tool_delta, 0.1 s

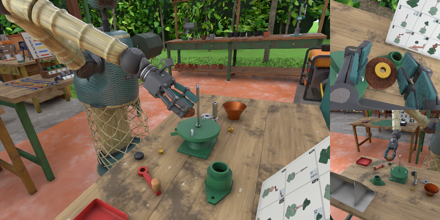R 50 236 544, 71 57 -40, -49 0 -87, 57. Base. Camera 453, -3 41 91, 100 8 0

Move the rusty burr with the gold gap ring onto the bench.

R453523531500501500490 B500500500
